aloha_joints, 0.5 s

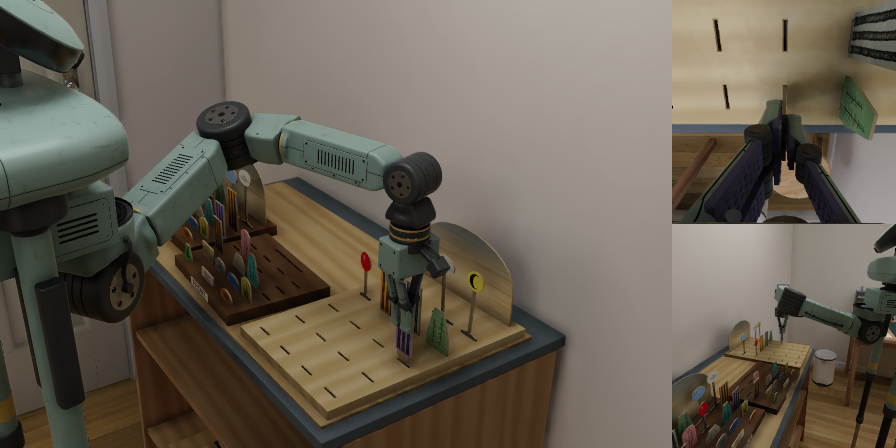R joints -24 109 86 105 70 88 18, 634 -248 114, 0 0 -100, 99 -17 0, 2. Torso joints 618. Base. Camera -196 -957 784, 62 66 -42, 73 -68 1
[-0.416, 1.909, 1.507, 1.837, 1.224, 1.539, 0.312, 0.02, 0.618, 0.000, 0.000, 0.000]

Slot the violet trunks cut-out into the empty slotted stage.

[-0.482, 1.919, 1.474, 1.875, 1.206, 1.554, 0.332, 0.00, 0.618, 0.000, 0.000, 0.000]
